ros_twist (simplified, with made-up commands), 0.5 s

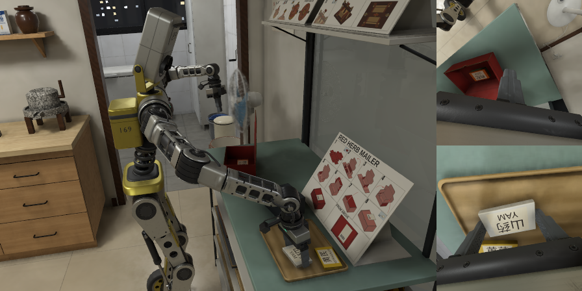R 425 -583 22, 17 3 -99, -14 99 0, 86. L 385 313 237, 10 -17 -98, 76 65 -4, 0. Base. Camera 51 -1357 754, 17 90 -39, 98 -21 -6

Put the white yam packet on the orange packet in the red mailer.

right_twist: {linear: {x: -0.034, y: 0.194, z: 0.136}, angular: {x: 0.00, y: -0.01, z: -0.24}}
right_gripper: {position: 0.080}
left_twist: {linear: {x: 0.000, y: 0.000, z: 0.000}, angular: {x: 0.00, y: 0.00, z: 0.00}}
left_gripper: {position: 0.000}
cmd_vel: {linear: {x: 0.000, y: 0.000}, angular: {z: 0.000}}
